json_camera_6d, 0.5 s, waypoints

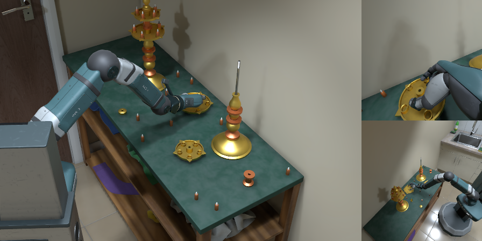R 52 -95 1973, 6 -14 99, 100 5 -5, 36, tips 15 12 124, 15 82 126, 6 43 74. Base. Camera 1253, 0 -76 -65
{"arm": {"position": [0.052, -0.095, 1.973], "rotation": [0.040, -0.989, -0.140, 0.997, 0.048, -0.052], "gripper": 0.036, "thumb": [0.015, 0.012, 0.124], "index": [0.015, 0.082, 0.126], "middle": [0.006, 0.043, 0.074]}, "base": [0.000, 0.000, 0.000]}

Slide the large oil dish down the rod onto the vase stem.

{"arm": {"position": [0.057, -0.079, 1.989], "rotation": [0.043, -0.988, -0.145, 0.997, 0.051, -0.055], "gripper": 0.036, "thumb": [0.015, 0.011, 0.124], "index": [0.015, 0.082, 0.126], "middle": [0.006, 0.044, 0.073]}, "base": [0.000, 0.000, 0.000]}
